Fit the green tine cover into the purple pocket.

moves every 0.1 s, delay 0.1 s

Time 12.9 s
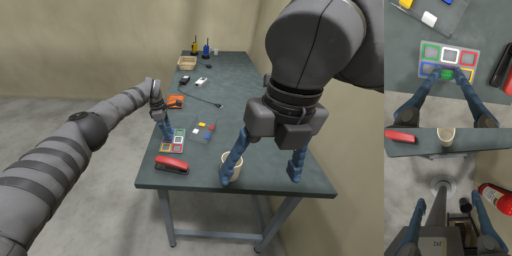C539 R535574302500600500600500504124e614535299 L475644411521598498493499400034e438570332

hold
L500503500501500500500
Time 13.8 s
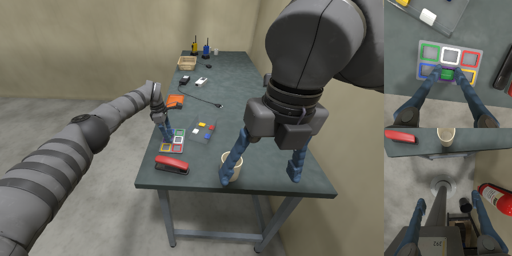C539 R535574302500600500600500504124e614535299 L475645411521598499493501400034e437571332

hold
L500498500
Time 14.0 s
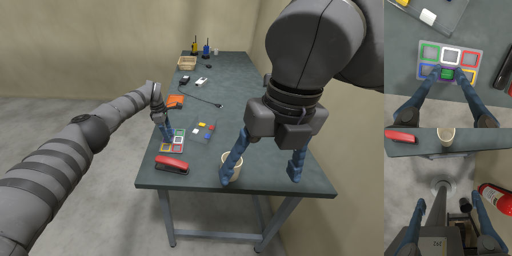C539 R535574302500600500600500504124e614535299 L475646411521598499493501400039e437571332

L500491500
L501480500500499500500
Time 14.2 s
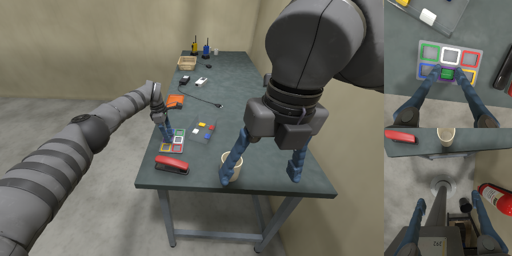C539 R535574302500600500600500504124e614535299 L475645411521598499493501400039e437571332

L506464497500493499500e483488500
L515452494500484499503
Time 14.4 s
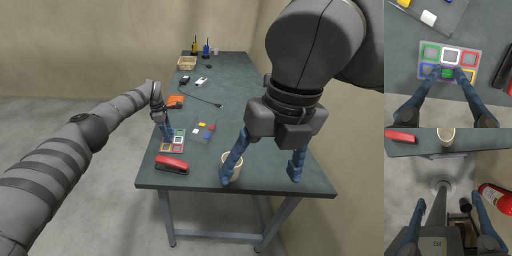C539 R535574302500600500600500504124e614535298 L475642411521598499493501400039e435569332

L528454489500471497500
L540464484500459496500
